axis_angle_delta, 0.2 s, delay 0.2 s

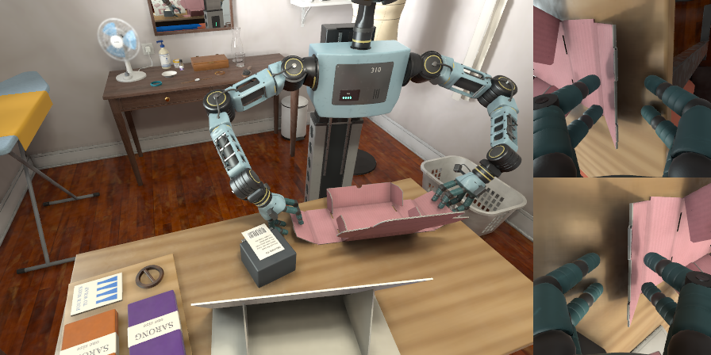R 428 -283 812, -3 61 -79, -4 79 61, 43, tips 18 -30 131, 19 30 131, -19 30 131, -19 -30 131. L 403 237 812, 2 -61 -79, -4 79 -61, 43, tips 19 30 131, 19 -30 131, -19 -30 131, -19 30 131. Base. Camera 1134 -413 1520, -80 6 -60, 9 100 -2

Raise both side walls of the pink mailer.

right position: -0.1 3.0 -0.2; rotation: 1.00 0.01 0.00 3.7; gripper: 2.5; thumb: 0.0 1.1 -0.2; index: 0.0 -1.4 -0.2; middle: 0.0 -1.4 -0.2; ring: 0.0 1.4 -0.2
left position: 0.2 -2.9 -0.2; rotation: -1.00 -0.03 0.04 4.0; gripper: 3.2; thumb: 0.0 -0.8 -0.1; index: 0.0 0.9 -0.1; middle: 0.0 0.9 -0.1; ring: 0.0 -0.9 -0.1
base: 0.0 0.0 0.0
